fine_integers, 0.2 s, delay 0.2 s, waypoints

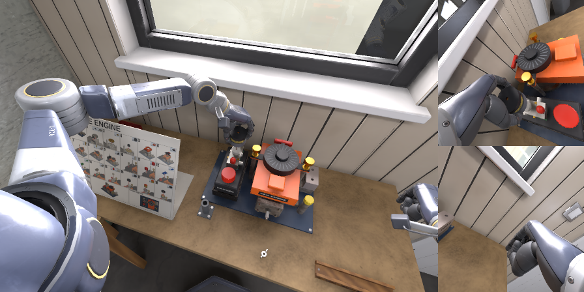R 483 -365 188, 41 -6 -91, 91 -10 41, 0, tips 21 44 80, 17 48 125, 6 44 74, -10 40 66, -22 38 60. L 563 115 195, 1 2 -100, -62 78 1, 51, tips 16 -14 124, 24 -81 126, 6 -79 125, -10 -43 56, -22 -42 51. Base. Camera 107 24 690, 61 21 -76, 32 -95 0
48348,-36478,18822,20815,18582,3831,0,2107,4382,8037,1718,4785,12452,605,4354,7433,-1001,4004,6582,-2191,3837,5981,56338,11477,19531,-10319,29526,200,5064,1556,-1421,12430,2412,-8083,12577,625,-7888,12501,-1036,-4279,5608,-2196,-4154,5069,0,0,0

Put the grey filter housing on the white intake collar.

48378,-36470,18808,20814,18581,3833,0,2081,4412,8019,1663,4849,12498,601,4357,7490,-1004,4005,6571,-2237,3842,6071,56298,11506,18559,-10327,29527,206,3570,1625,-2836,12224,2362,-7266,12455,617,-7239,12385,-1050,-4307,5596,-2156,-4152,5062,0,43,0
